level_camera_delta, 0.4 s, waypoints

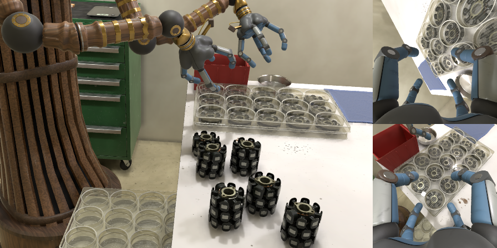R 120 523 1387, 54 70 47, 12 49 -86, 114, tips 0 -67 179, 66 0 179, 0 67 179, -67 0 179. L 345 517 1589, 50 69 -53, -84 52 -12, 114, tips 0 67 179, 66 0 178, 0 -66 179, -67 -1 178. Camera 1527, 2 47 88, 100 -5 0

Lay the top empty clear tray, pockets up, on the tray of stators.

R499499500500500500501t500501500i500500500m500500500r500500500 L500500500500499500501t500501500i500500500m500501500r500500500
